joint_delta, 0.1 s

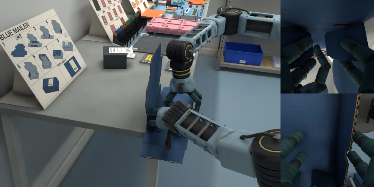R joints 90 20 -99 87 -80 85 64, 447 -40 38, -17 0 -99, -99 -2 17, 68, tips 19 -42 132, 19 42 131, -19 42 131, -19 -44 131. L joints 73 54 -93 105 -66 28 33, 497 51 45, 23 -79 -56, 97 19 13, 40, tips 19 27 131, 19 -29 131, -19 -26 131, -19 29 131. Torso joints 617. Base. Camera 400 902 592, 19 -86 -47, -97 -24 4

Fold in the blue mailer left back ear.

R546571535597538528568481t500511500i500488500m500488500r500513500 L491497498497495492486505t500505500i500500500m500489501r500498500 B500500500
